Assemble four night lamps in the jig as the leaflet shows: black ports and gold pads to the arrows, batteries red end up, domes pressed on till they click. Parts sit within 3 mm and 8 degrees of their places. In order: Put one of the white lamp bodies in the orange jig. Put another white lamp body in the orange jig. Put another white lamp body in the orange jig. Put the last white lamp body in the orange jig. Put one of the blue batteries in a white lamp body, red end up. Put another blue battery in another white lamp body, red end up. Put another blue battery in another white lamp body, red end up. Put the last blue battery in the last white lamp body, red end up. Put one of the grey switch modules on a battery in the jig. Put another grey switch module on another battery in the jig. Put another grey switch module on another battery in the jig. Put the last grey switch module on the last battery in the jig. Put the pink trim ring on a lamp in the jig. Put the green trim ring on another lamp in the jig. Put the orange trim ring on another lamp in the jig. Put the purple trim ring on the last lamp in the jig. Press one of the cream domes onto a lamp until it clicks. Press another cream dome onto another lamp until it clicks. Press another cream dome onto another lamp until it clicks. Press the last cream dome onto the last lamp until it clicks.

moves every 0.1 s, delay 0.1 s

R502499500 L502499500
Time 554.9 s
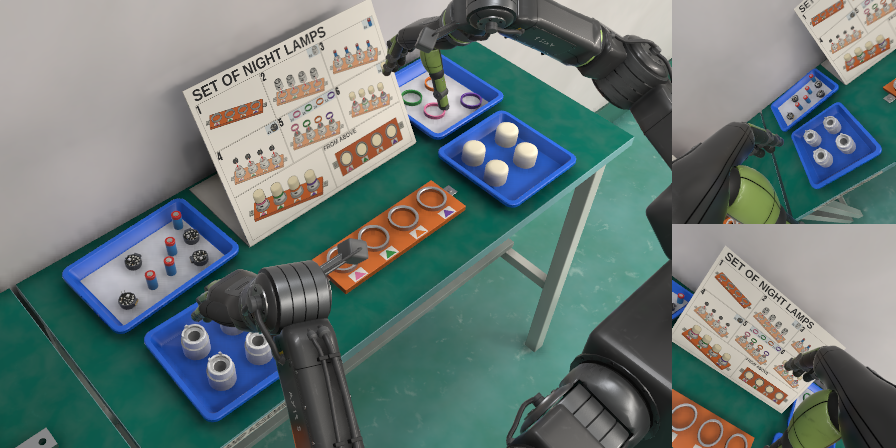C548 R530698502500600500433500575096t515488623i521606624m504606625r487607622l472604602e611689499 L474709393499600500566500425096t515512623i521394624m504394625r487393622l472396602e511695311

hold
Li501500500r500511501l500502501
L501498500i502500500m501500500r500542494l502524507
Li502500500m502500500r502563467l506554496
Lr503551448l507561468
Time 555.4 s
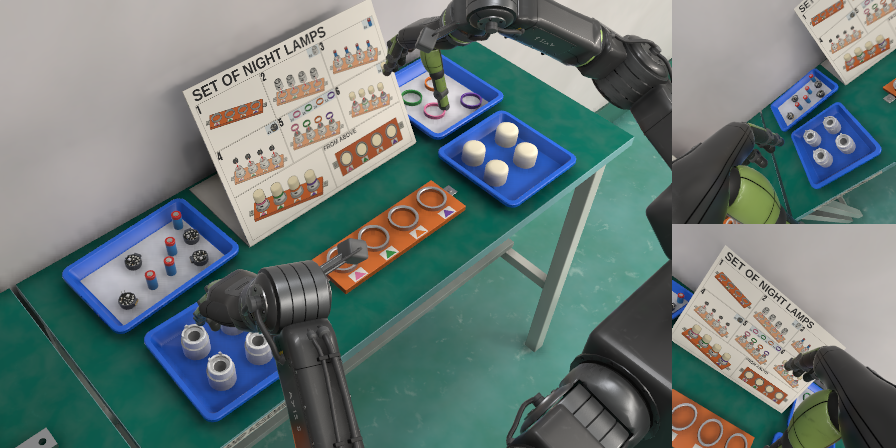C548 R530698502500600500433500575096t515488623i521606624m504606625r487607622l472604602e611689499 L474709393500600500566500425096t515512623i523395624m505394625r488437613l474423609e511695311

Ll505539455
Ll501511465
Ll500499484
Lr500499495l500499494
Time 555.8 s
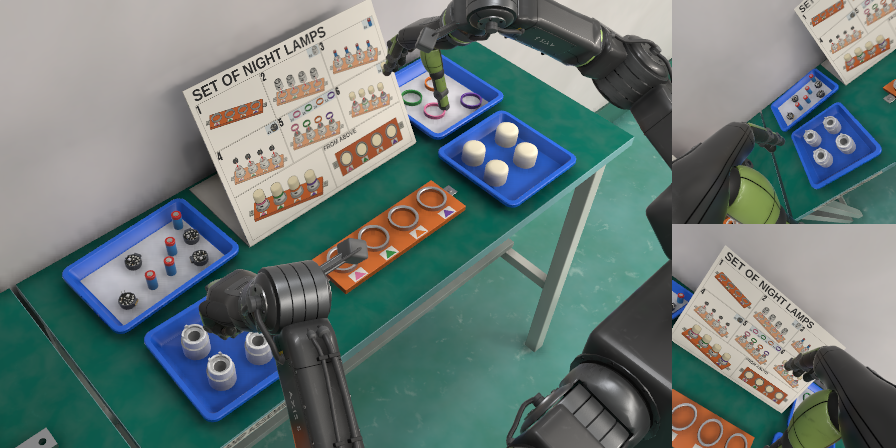C548 R530698502500600500433500575096t515488623i521606624m504606625r487607622l472604602e611689499 L474709393500600500566500425096t515512623i523394624m506394625r490461571l478461563e511695311

Rm500498500
Ri498500500m500481499r500489501l500498501
Ri496500500m500456485r500458494l502476507
Ri495500500m502445462r502437467l506446496
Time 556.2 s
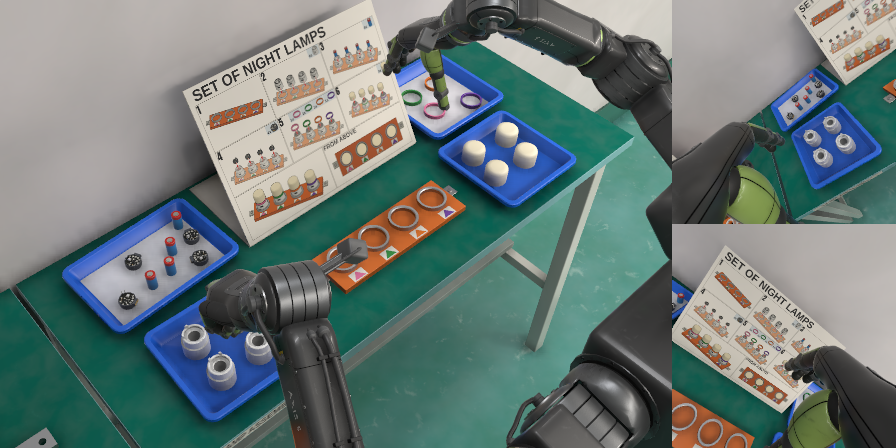C548 R530698502500600500433500575092t515488623i519606624m504584623r487590622l472598605e611689499 L473709393500600500566500425096t515512623i523394624m506394625r490460566l478461560e511695311

Rm502459456r503449447l507439468
Ri498500500m502482469r502477457l505461455
Rl501489465
Rm500499494r500500496l500500486
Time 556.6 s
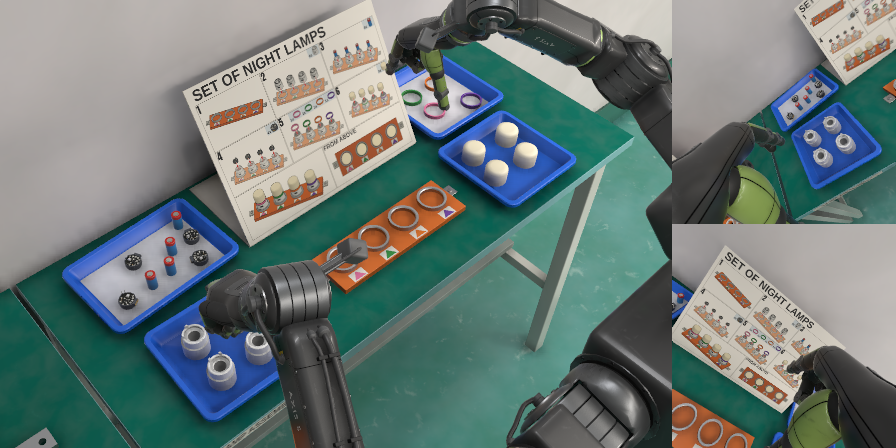C548 R530698502500600500433500575072t515488623i516605624m506543579r490540571l479538566e611689499 L474709393500600500566500425096t515512623i523394624m506394625r490460566l478461560e511695311

Rm500500495r500500498l501500497
Rr500500498l501500498 B504500500
Rr500500498 B514501500
Rr500500498l500500498 B528502499
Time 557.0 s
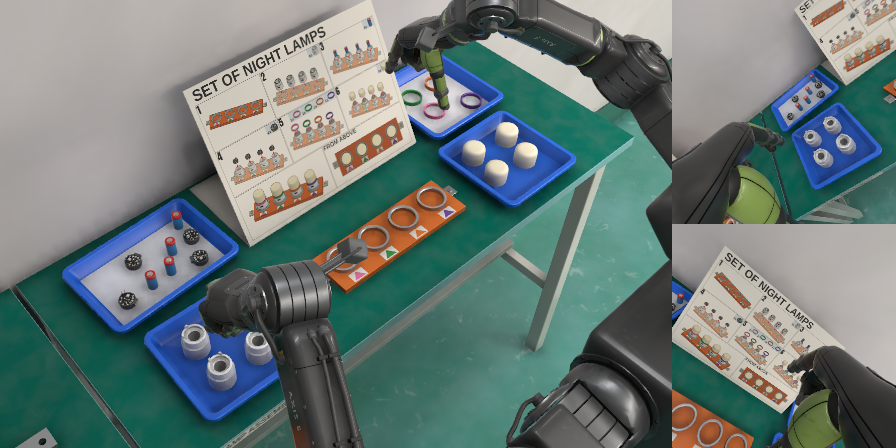C548 R530697503499600500433499575072t515488623i515605624m506543574r490539569l479538562e609689501 L473708394499600500566501425096t515512623i523394624m506394625r490460566l478461560e509695313

Rr500500498 B540502498
Rl500500499 B548502498
Rl500501499 B552503498
Rr500501499 B551503498
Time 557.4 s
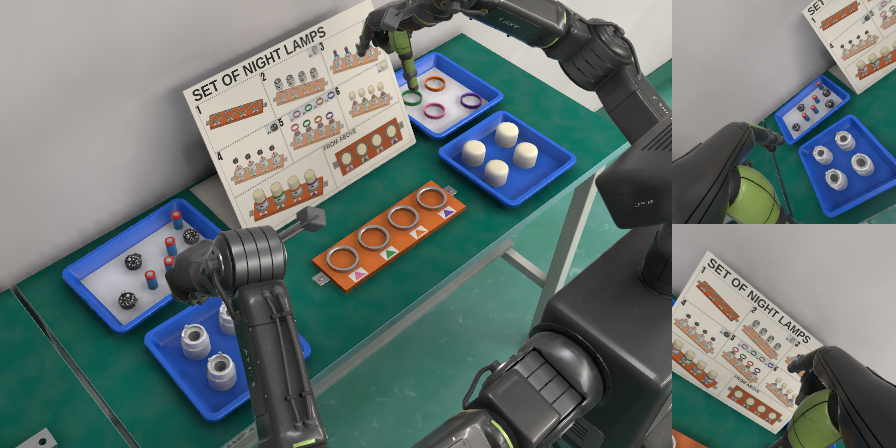C548 R515698518500600500434500575072t515488623i515605624m506543574r490539567l479538560e596690514 L458709410500600500566500425096t515512623i523394624m506394625r490460566l478461560e495695327

B545502499
B534502499
B522501499
B508500500
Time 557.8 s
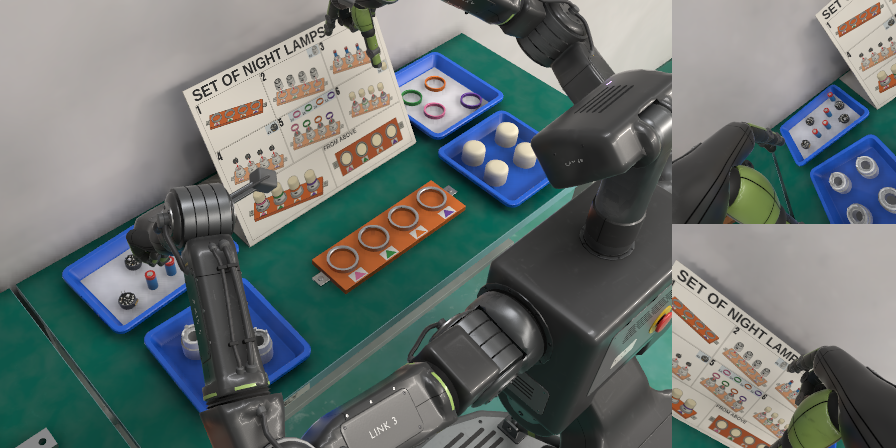C548 R504698530500600500434500575072t515488623i515606624m506543574r490540566l479539560e586689526 L446709422500600500566500425096t515512623i523394624m506394625r490460566l478461560e484696338

hold
hold
hold
hold
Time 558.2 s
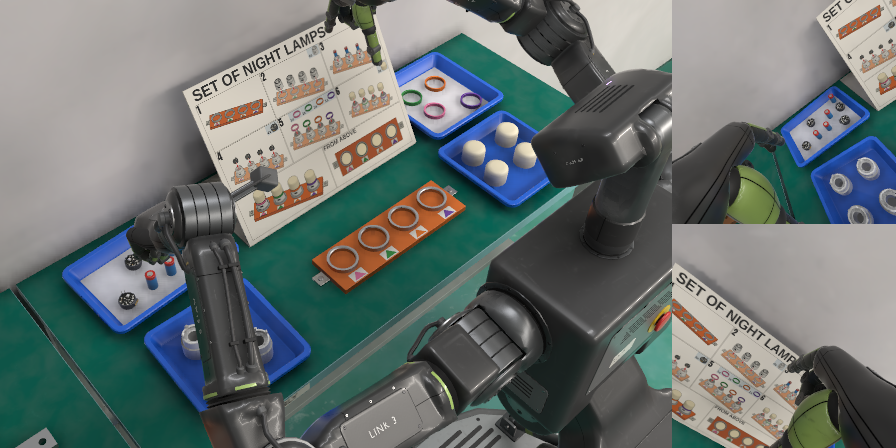C548 R506697529500600500434500575072t515488623i515605624m506543574r490540566l479539560e586689526 L448708421499600500566501425096t515512623i523394624m506394625r490460566l478461560e484695339

hold
hold
hold
hold
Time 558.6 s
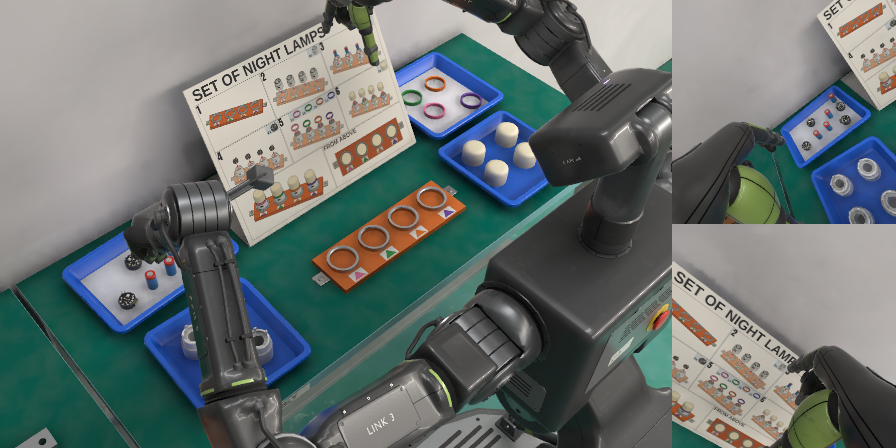C548 R505698530500600500434500575072t515488623i515605624m506543574r490540566l479539560e585689526 L447709421500600500566500425096t515512623i523394624m506394625r490460566l478461560e484695339

hold
R500500500499500501500
R499501498497500502500
R499501496495499504500e504500503
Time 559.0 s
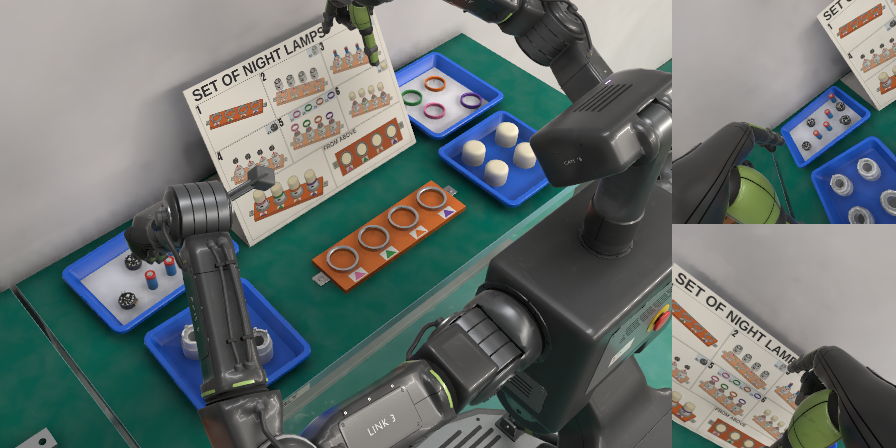C548 R504698529499600498434501575072t515488623i515605624m506543574r490540566l479539560e585690526 L447709421500600500566500425096t515512623i523394624m506394625r490460566l478461560e484695339

R499501493493499505500e507499504
R499501491491499507500e508501505
R497501489488499508500e508502505
R497501487485499509500e509502506
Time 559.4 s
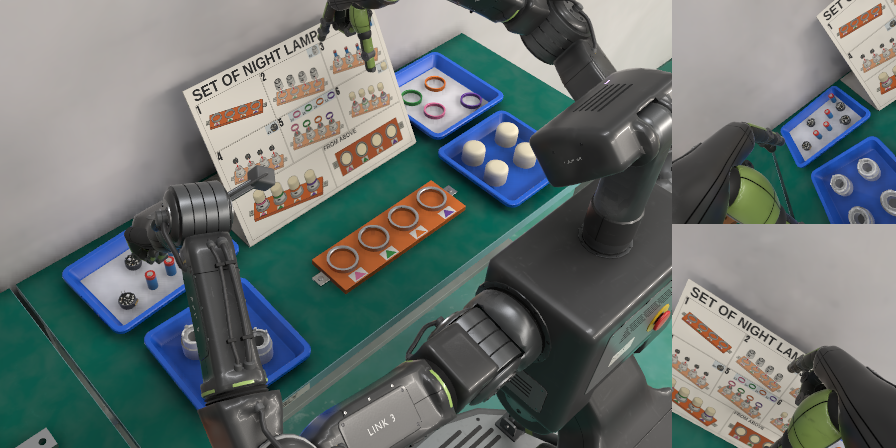C548 R502699525489598485433504574072t515488623i515605624m506543574r490540566l479539560e589690528 L447709421500600500566500425096t515512623i523394624m506394625r490460566l478461560e484695339

R498499484483499510500e513503508
R499498482480500510500e514504508
R500496479477501510500e515504508
R501493478474501510500e517504508
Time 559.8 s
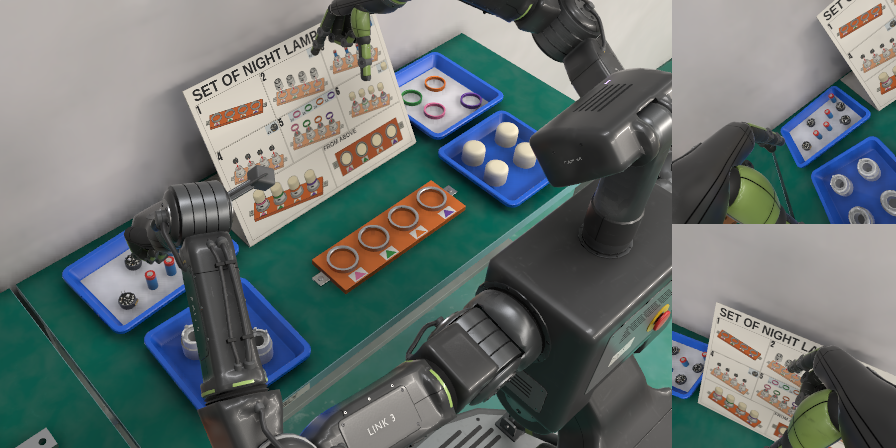C548 R500698516475587457431515571072t515488623i515606624m506543574r490540566l479539560e595692532 L447709421500600500566500425096t515512623i523394624m506394625r490460566l478461560e484695339

R503489477470502511500e519504509
R506485478466504510500e520505509
R508480479463505509500e522507509
R510475482460505508500e525508509
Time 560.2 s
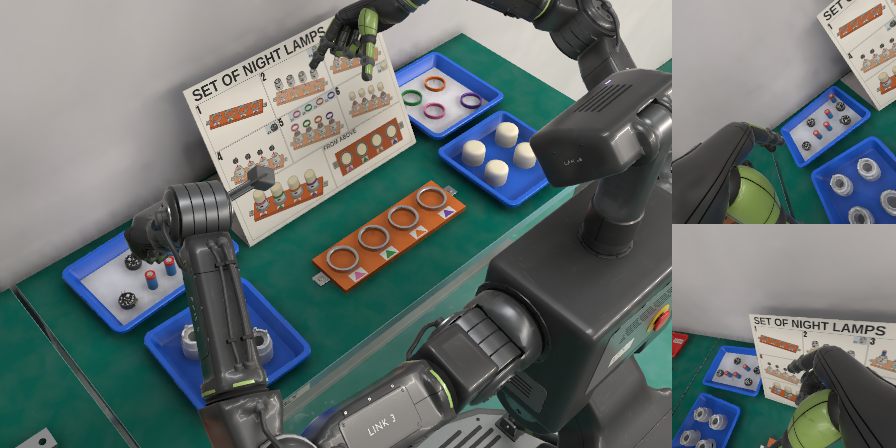C548 R501691505461553424431538561072t515488623i515606624m506543574r490540566l479539560e604694535 L447709421500600500566500425096t515512623i523394624m506394625r490460566l478461560e484695339

R513471486457506506500e525507508 L501499500
R515467492454507504500e527508507
R516465500451508502500e528509506
R517464509448509501500e529508505
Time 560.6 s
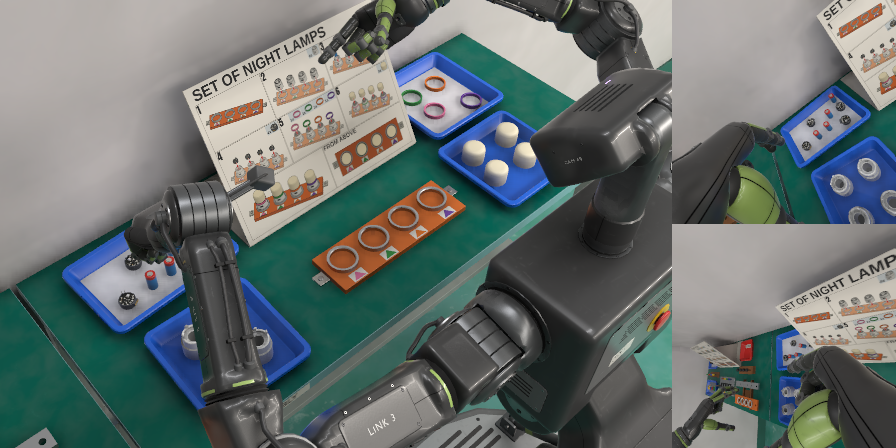C548 R506675501450492414432566533072t515488623i515606624m506543574r490540566l479539560e616697538 L447709421500600500566500425096t515512623i523394624m506394625r490460566l478461560e484695339

R517466519446510499500e530509504
R518470529444510497500e530511503
R519475538442509496500e531509501
R519483547441510496500e531510500
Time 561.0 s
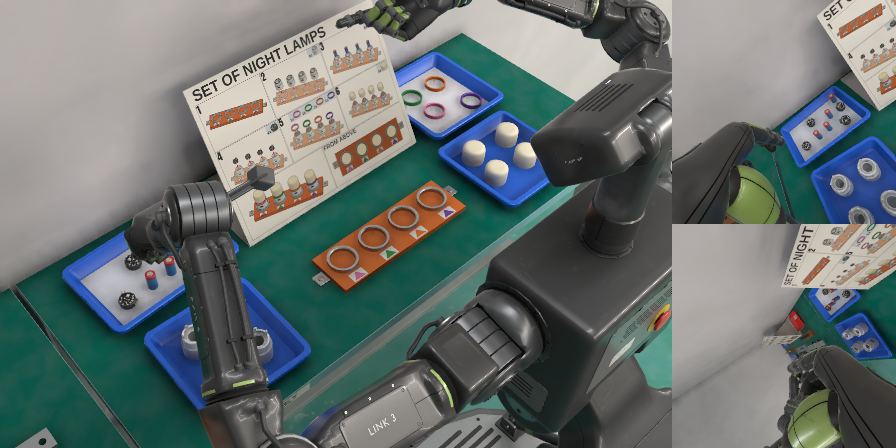C548 R513660514438436455436574481072t515488623i515606624m506543574r490540566l479539560e629701539 L447709421500600500566500425096t515512623i523394624m506394625r490460566l478461560e484695339

R520494553440510495500e532509498
R521507557439510494500e531511497
R523519559439511493500
R525531557439512493500
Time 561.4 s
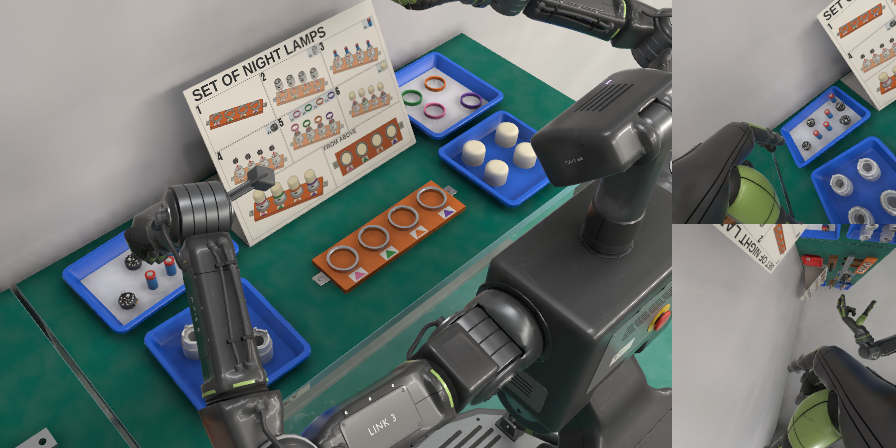C548 R521662541431434530434540436072t515488623i515606624m506543574r490540566l479539560e643705538 L447709421500600500566500425096t515512623i523394624m506394625r490460566l478461560e484695339

R527542552440512494500
R529552545441513494500
R532560537442514493500e528507490
R535562526444515494500
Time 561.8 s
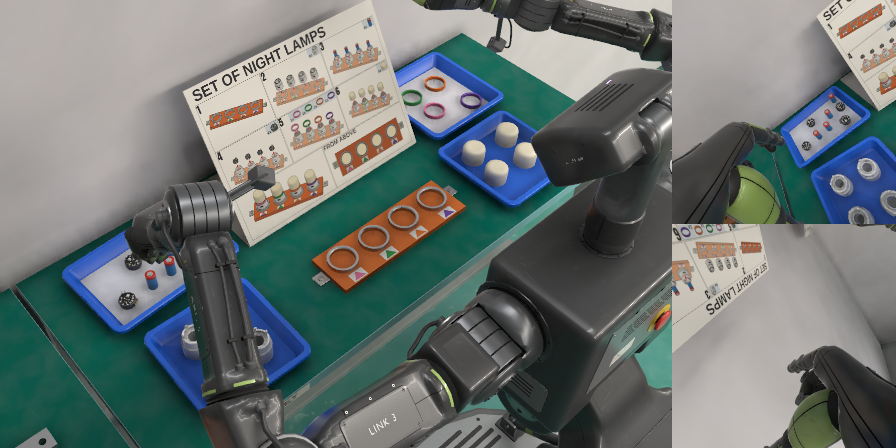C548 R534687563439493579422486438072t515488623i515606624m506543574r490540566l479539560e656708534 L447709421500600500566500425096t515512623i523394624m506394625r490460566l478461560e484695339

R537564516445517494500
R538563507446519493500
R537557498449519493500
R535548492454519493500
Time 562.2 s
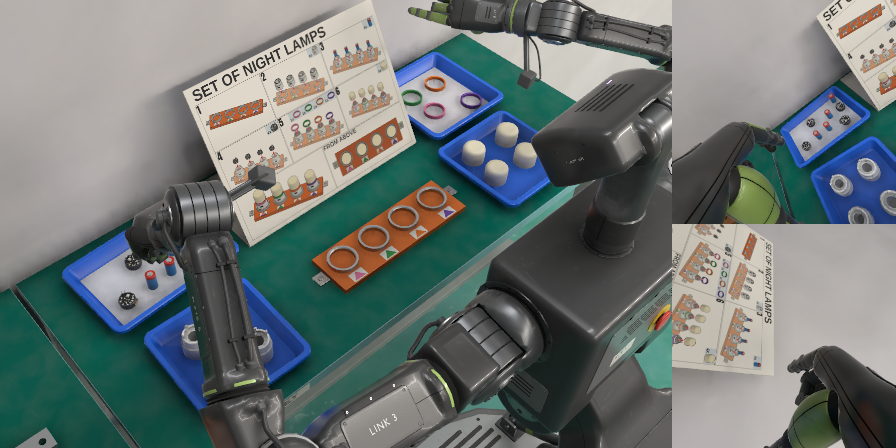C548 R551716566462560570409460485072t515488623i515606624m506543574r490540566l479539560e665711530 L447709421499600500566500425096t515512623i523394624m506394625r490460566l478461560e484695339

R532537488460519493500
R528527486466519494500
R525519486471518494500
R522512487476516494500
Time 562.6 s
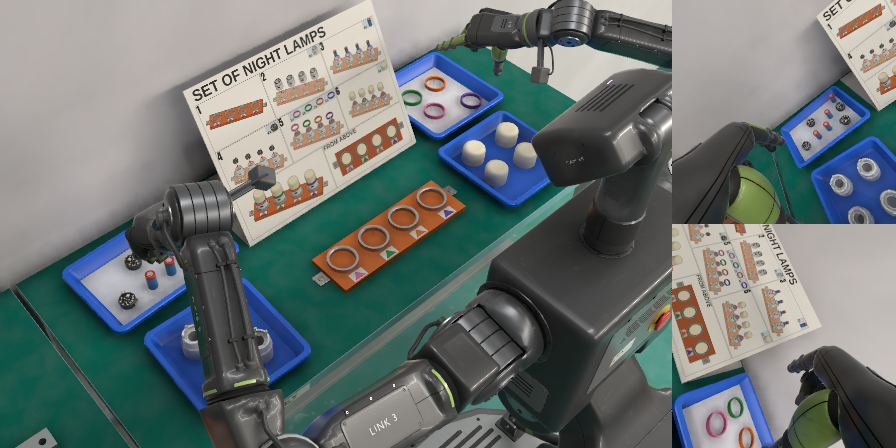C548 R564731559483592536409472530072t515488623i515606624m506543574r490540566l479539560e668711528 L447709421499600500566500425096t515512623i523394624m506394625r490460566l478461560e484695339

R519506488480514495500
R516503489483513495500
R514502491486511495500
R511500492489510496500
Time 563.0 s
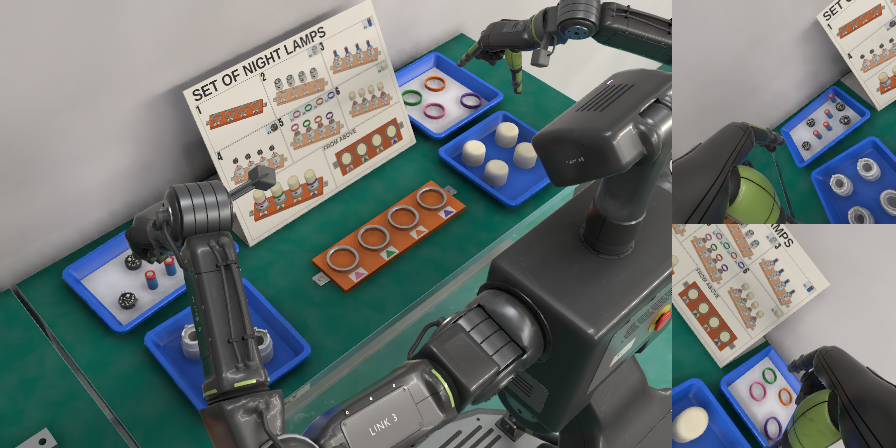C548 R572734553494599512416489552072t515488623i515606624m506543574r490540566l479539560e668710527 L447709421499600500566500425096t515512623i523394624m506394625r490460566l478461560e484695339

R509499493491508496500
R508499494493506497500
R506499496495505498500
R504499497497503498500
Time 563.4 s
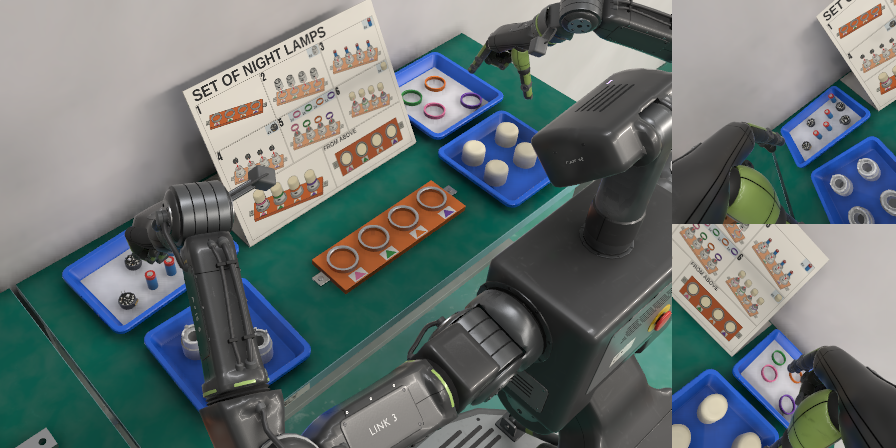C548 R576734550499600502421498562072t515488623i515606624m506543574r490540566l479539560e668710528 L447709421499600500566500425096t515512623i523394624m506394625r490460566l478461560e484695339

R502499499498501499500
hold
R500500500
hold
hold
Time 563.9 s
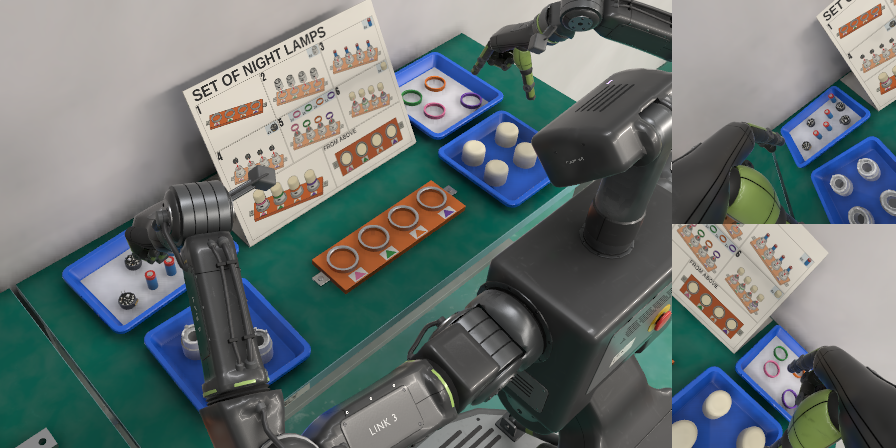C548 R576734550500600500422500562072t515488623i515606624m506543574r490540566l479539560e668710528 L447709421499600500566500425096t515512623i523394624m506394625r490460566l478461560e484695339

L502507499500499500500t500490501i501514501m500511500
L504517498500496500500t500488501i501515501m500512500
L506529497500489500500t500487501i500513500m500512500
L507537496499482500500i500504500m500505500
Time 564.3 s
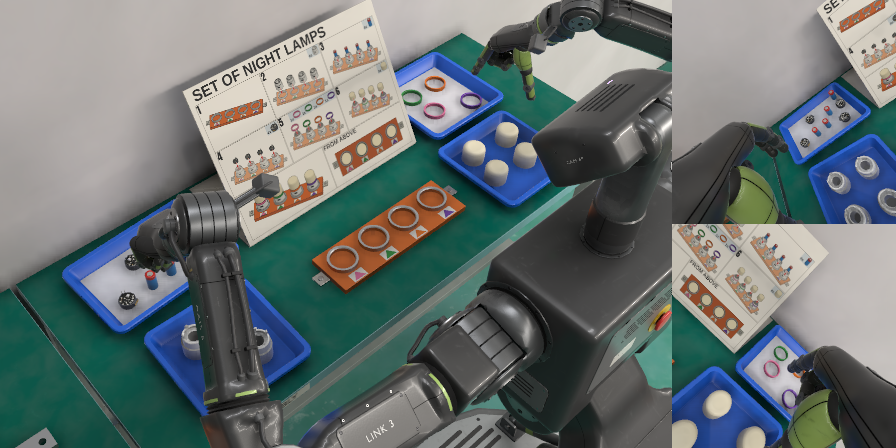C548 R576734550500600500422500562072t515488623i515606624m506543574r490540566l479539560e668710528 L449716420499600500571501430078t515500624i524409625m506406625r490460566l478461560e482705338

L508542496500478500500t500494500i500503500m500505500
L508545495500475500500t500499500i500501500m500501500e491557514
L509547495499473500500t500492500i500505500m500504500r500500499l500500499e500536505
L509547494499473500500t500498500i500501500e505517499
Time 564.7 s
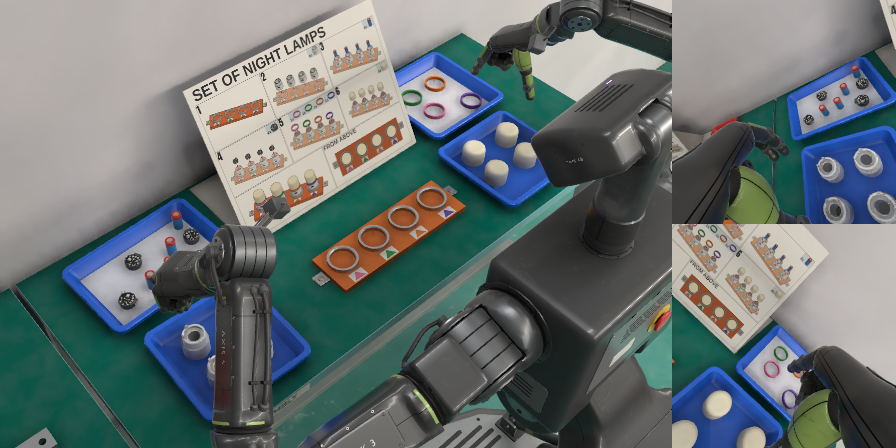C548 R576734550500600500422500562072t515488623i515606624m506543574r490540566l479539560e668710528 L452735419500600500592501460069t515495625i524412625m506409625r490460566l478461560e478727343

L508543495499477500500t500491500i500504500m500505500r500500499e506506493
L507539496499482500500t500502500i500498500m500501500r500500501e505502493
L504530497500489500500r500500501e504506498
L502521499e504511499
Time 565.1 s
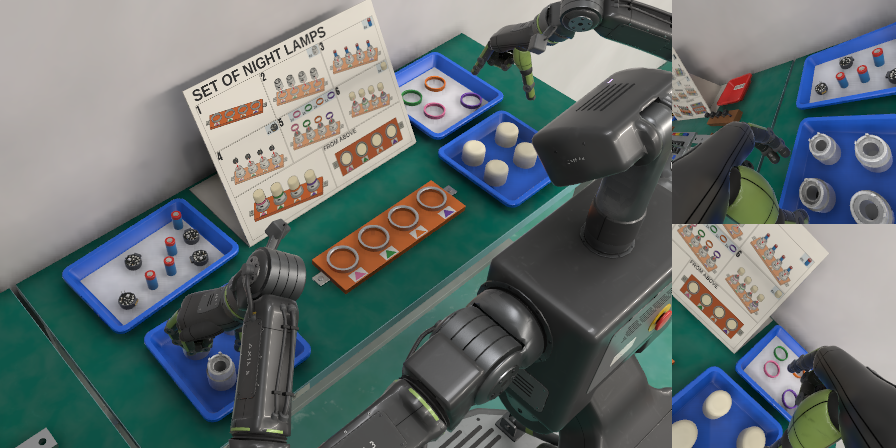C548 R576734550500600500422500562072t515488623i515606624m506543574r490540566l479539560e668710528 L455752417499600500599501486064t515492625i524413625m506413625r490460566l478461559e480731341

L501510500e503507499
Le501502500
hold
hold
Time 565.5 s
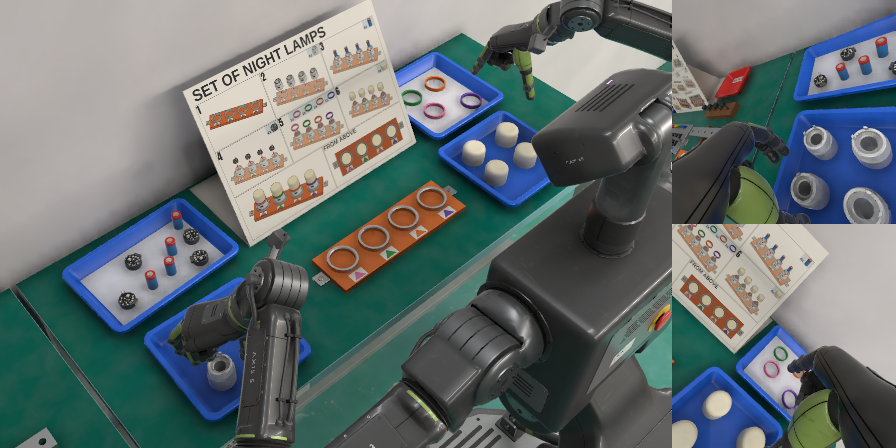C548 R576734550500600500422500562072t515488623i515606624m506543574r490540566l479539560e668710528 L455755417499600500599501486067t515494625i524412625m506412625r490460566l478461559e481733341

hold
hold
L500499500500498500500
L500499500500495500500e497480499
L500499500499491499500e494461498
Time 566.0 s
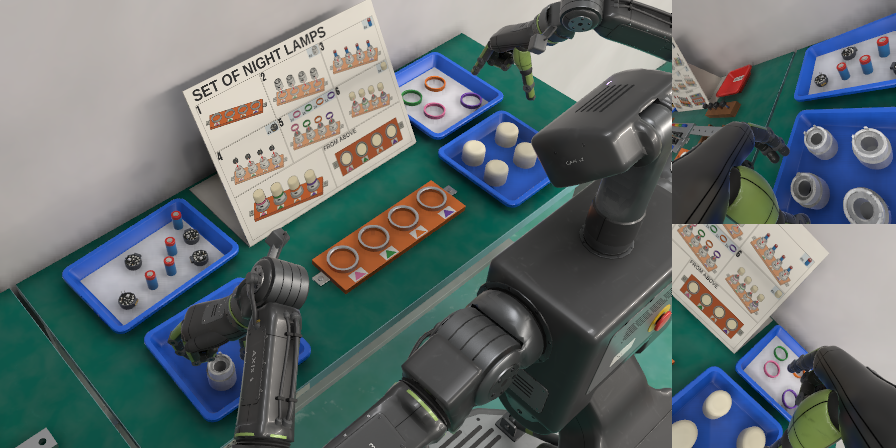C548 R576733550500600500422500562072t515488623i515606624m506543574r490540566l479539560e668710528 L455755417499600500599501490067t515494625i524412625m506412625r490460566l478461559e480729341

L500499500499489499500
L500498500500488500500e498437501
L500498500500488500500
L500499500500491500500
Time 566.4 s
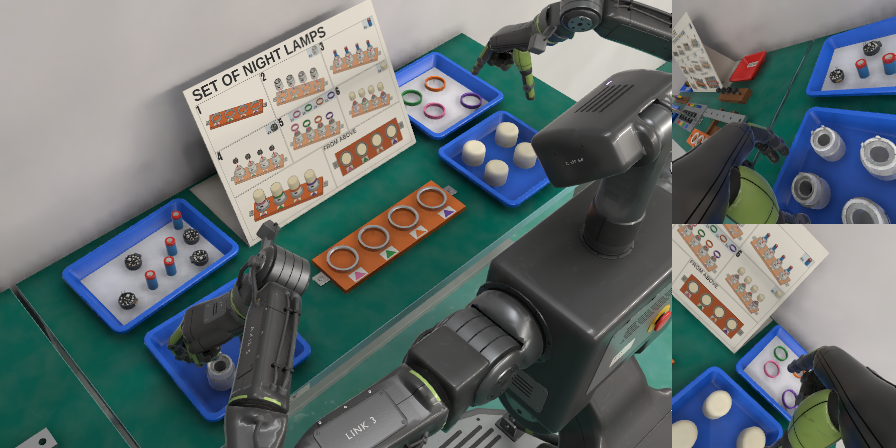C548 R576734550500600500422500562072t515488623i515606624m506543574r490540566l479539560e668710528 L455755417500600499600500507067t515494625i524412625m506412625r490460566l478461559e479704342

L500499500500494500500
L500499500
hold
hold
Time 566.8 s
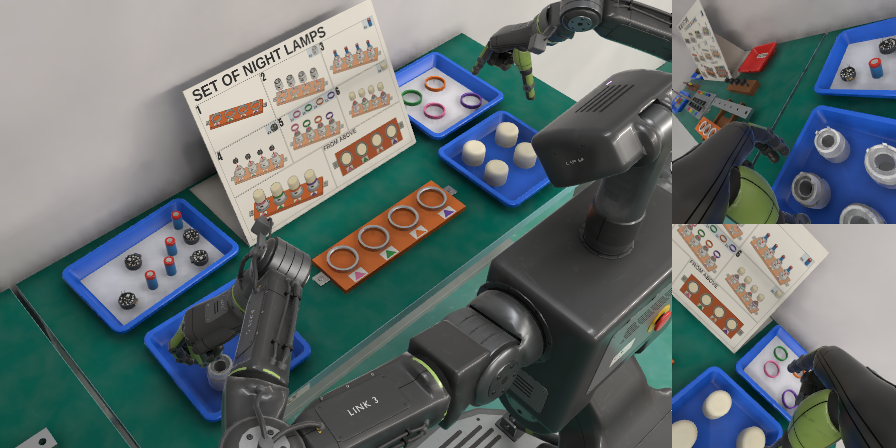C548 R576734550500600500422500562072t515488623i515606624m506543574r490540566l479539560e668710528 L455754417500600499599500512067t515494625i524412625m506412625r490460566l478461559e479699344

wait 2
L500503500t500496500i500505500m500505500
L500508500
L501512500t500496500i500505500m500505500
L500513500t500496500i500505500m500505500
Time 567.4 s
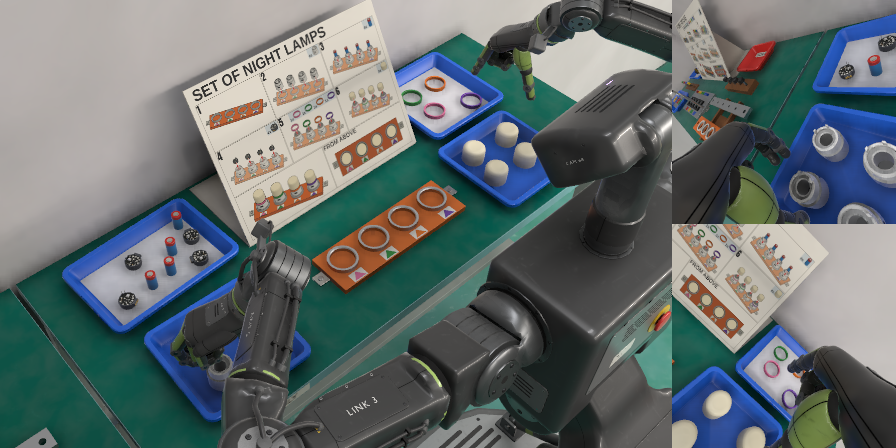C548 R576734550500600500422500562072t515488623i515606624m506543574r490540566l479539560e668710528 L455757417500600499599500512058t515491625i524417625m506417625r490460566l478461559e479700344

L500514500t500496500i500505500m500505500
L500513499t500496500i500505500m500505500
L501510499t500496500i500505500m501505500
L501506500t500496500i500505500m501505500
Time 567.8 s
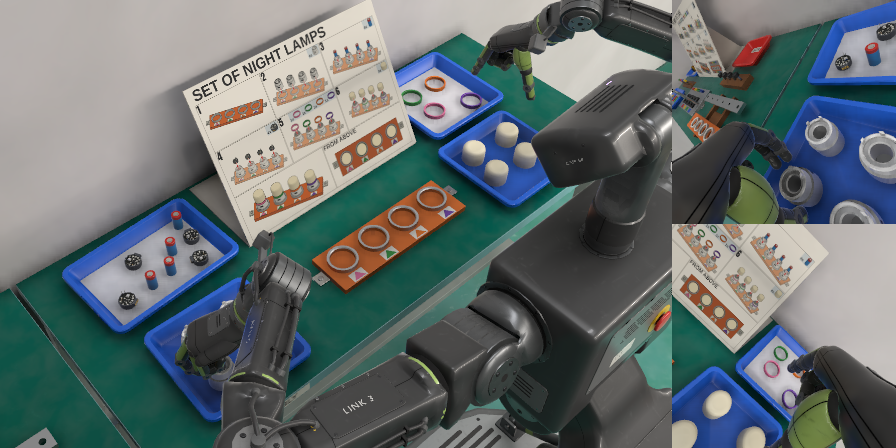C548 R576734550500600500422500562072t515488623i515606624m506543574r490540566l479539560e668710528 L455763417500600499599500512048t515486625i524423625m506423625r490460566l478461559e478701344

Lt500496500i500505500m500505500
Lt500496500i500505500m500505500
Lt500495500i500505500m500505500
L499498500t500495500i500505500m500505500
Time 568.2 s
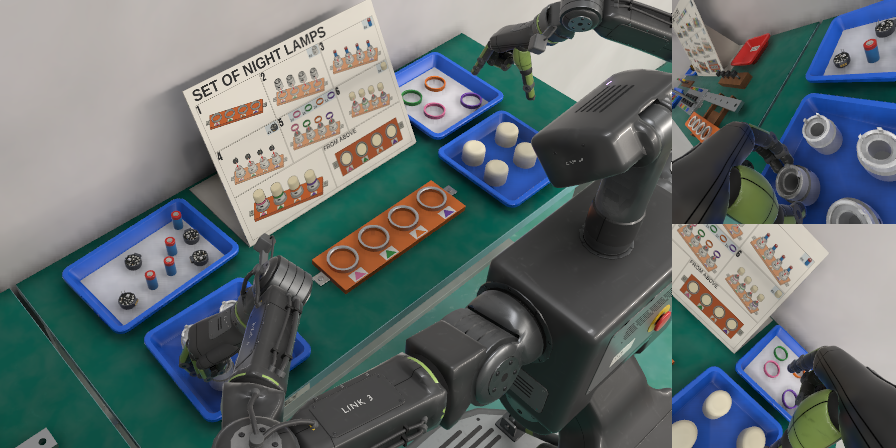C548 R576734550500600500422500562072t515488623i515606624m506543574r490540566l479539560e668710528 L455764417500600499599500512036t515481625i524429626m506430625r490460566l478461559e478701345

L499491500t500495500i500505500m500505500
L500483501t500500499i500501500m500505500
L503472503500501500500t500494499i499503499m500502499r500500499
L506465506500504500500t501485497i499506498m500505497r500500497l501499498
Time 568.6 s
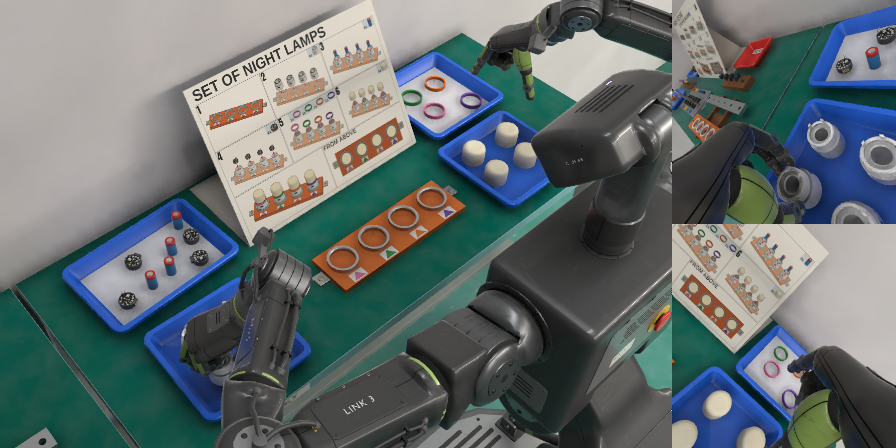C548 R576734550500600500422500562072t515488623i515606624m506543574r490540566l479539560e668710528 L455757417500600499599500512033t515481624i524432626m507433626r490460566l478461559e479699344

L515471516500513500500t501482496i499507498m500505497
L524484526500522499500t501484497m499506498r500500497l501499497
L528493531500528499500i499508498m499507498r500500497
L529497532501530499500t501483496i499510497m499508497r500500497l500500498
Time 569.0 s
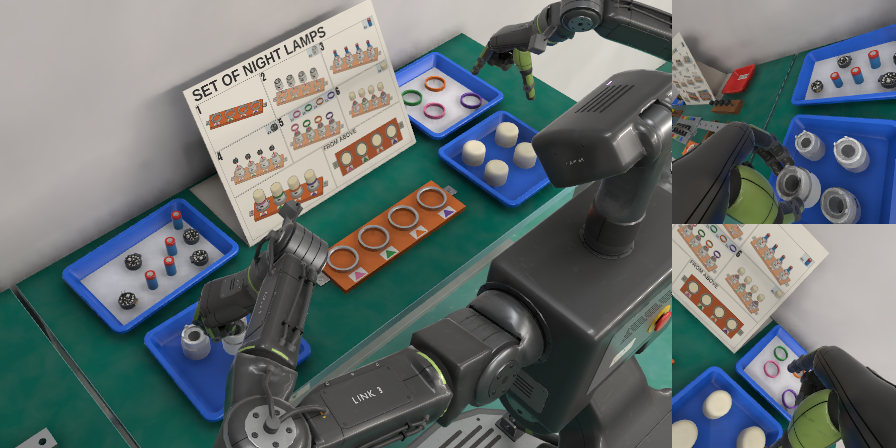C548 R576734550500600500422500562072t515488623i515606624m506543574r490540566l479539560e668710528 L464749427500600499599500484030t515478624i524432625m506433625r490460562l479460556e479690347

L529499532501530500500t501481495i499511497m500509497r500500497l500500498
L528500531501530500500t501478494i499512497m500510496r500500497l500500498
L529501531501530499500m500509497l500499498
L528501531501530499500i498511497r500499497l500499498
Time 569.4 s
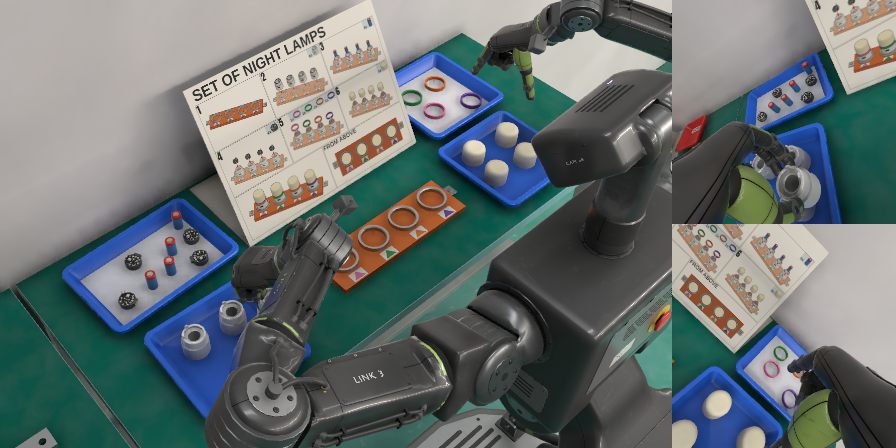C548 R576734550500600500422500562072t515488623i515606624m506543574r490540566l479539560e668710528 L476749440500600499582499443030t515478624i524432625m506433625r490460559l479460554e479684353

L528501531501530499500l500499498
L528501531501530499500
L528501531501530499500t502479495r499499499l500499499
L528501531501530499500
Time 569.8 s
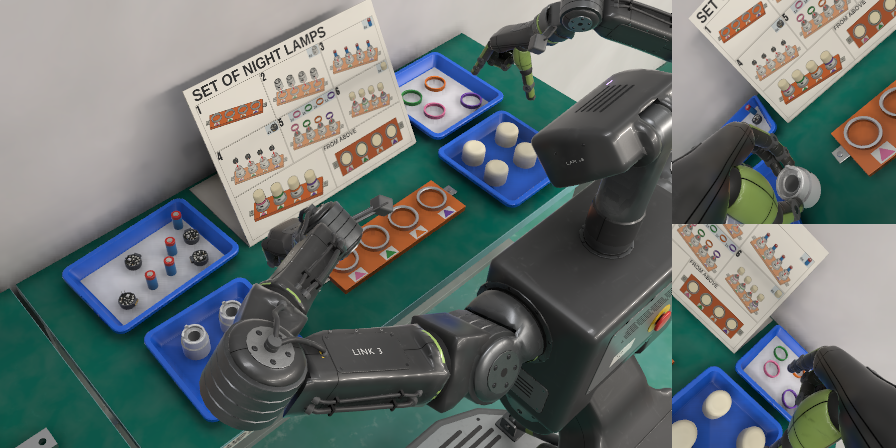C548 R576734550500600500422500562072t515488623i515606624m506543574r490540566l479539560e668710528 L489749454500600499549499413030t515477624i524432625m506433625r490459557l478459552e478677363

L528500531501530499500
L528500531501530499500r500499499
L528501531502530499500
L528501531502530499500
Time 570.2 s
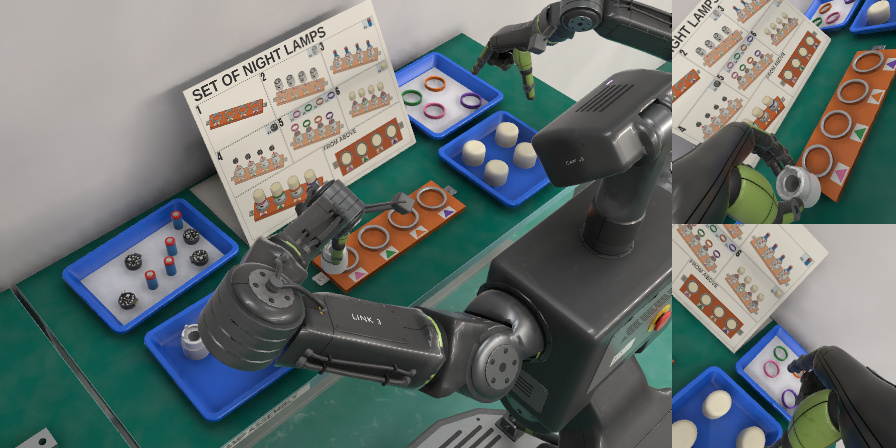C548 R576734550500600500422500562072t515488623i515606624m506543574r490540566l479539560e668710528 L501750467500600499507499400030t515478624i524432625m506433625r490458556l478458551e477672378

L528501531501530499500e492505538
L528500532501530499500e489513539
L527501531501530499500
L527501531501530499500
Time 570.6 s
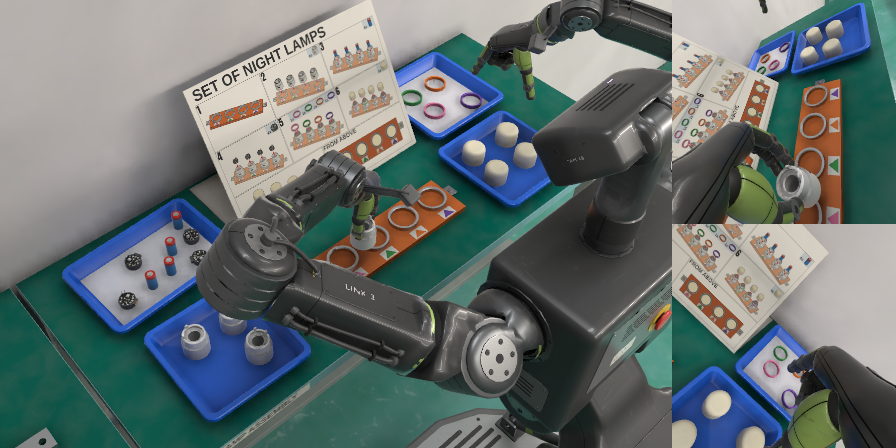C548 R576734550500600500422500562072t515488623i515606624m506543574r490540566l479539560e668710528 L514750481500600499462499407030t515478624i524432625m506433625r490458556l478458551e473676395

L526501528501528499500
L525501526501527499500e492534539
L517500517501518499500e493532527
L506499506501507499500e496518510
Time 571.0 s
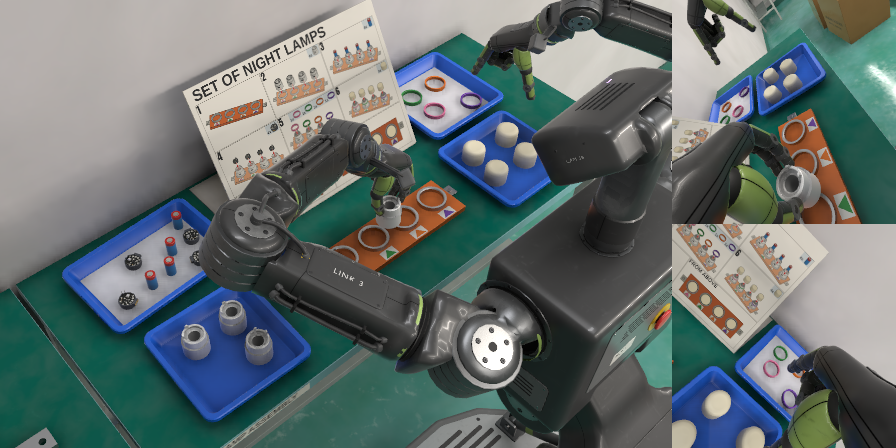C548 R576734550500600500422500562072t515488623i515606624m506543574r490540566l479539560e668709528 L524751492500600499431499427030t515478624i524432625m506433625r490458556l478458551e470689411

Lt502480495r500499500
Lt502485497i499508498m500506498l500500499
hold
L500500499
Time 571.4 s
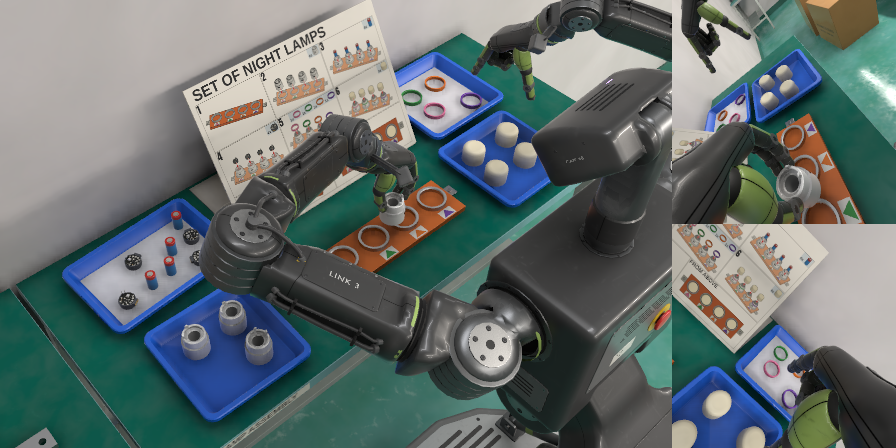C548 R576734550500600500422500562072t515488623i515606624m506543574r490540566l479539560e668710528 L524751492501600499431500428030t515478624i524432625m506433625r490457556l478458551e470690411

hold
L496499495500501500500
L490499491500503500500e496502490
L482500486501510500500e496502487
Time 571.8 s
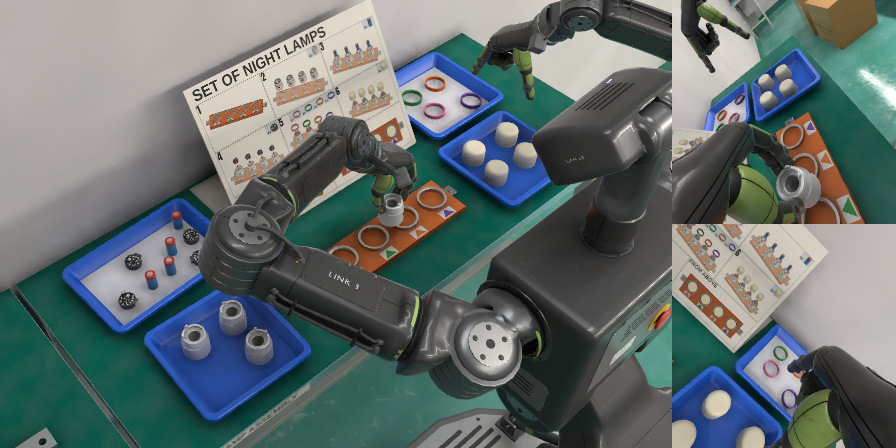C548 R576734550500600500422500562072t515488623i515606624m506543574r490540566l479539560e668710528 L522751490501600499429500429030t515478624i524432625m506433625r490457556l478458550e469690409

L476501482500518500500e496503487
L473501479500525500500e496504488
L471502477501529500500t501483496i499509498m500507498e497504492
L471505478501527500500t501481495i499510497m500508497e498503495
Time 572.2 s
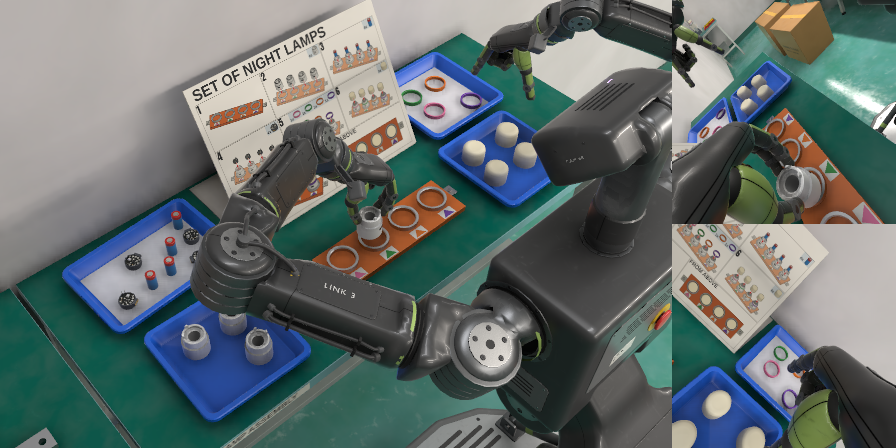C548 R576734550500600500422500562072t515488623i515606624m506543574r490540566l479539560e668710528 L511752482500600500410500457030t515478624i524432625m506433625r490457556l478458550e467692404

L473508479500523500500t501478494i499511497m500509497e499501497
L480510484500516500500i498512497e500500499
L488510490e500500499
L495507495t502483496i498510498m500507498
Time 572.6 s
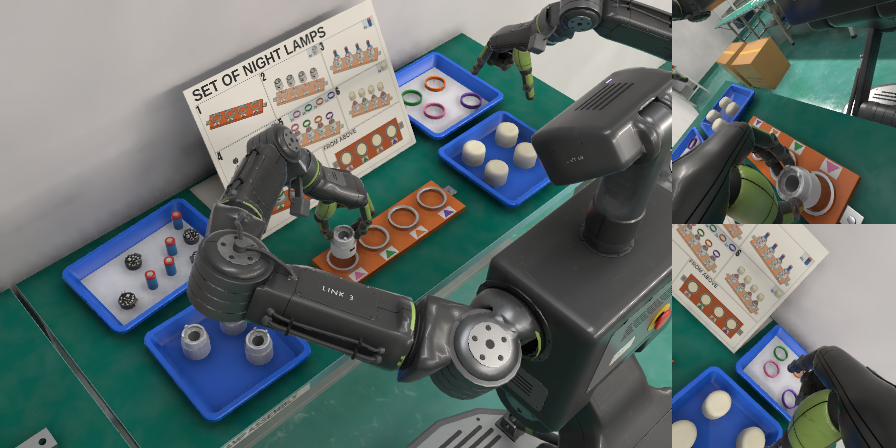C548 R576734550500600500422500562072t515488623i515606624m506543574r490540566l479539560e668710528 L502756476501600500402501479030t515477624i524432625m506433625r490457556l478458550e467692402

L498503497t502485497i499509498m500506498
hold
L500499499500501501500
hold
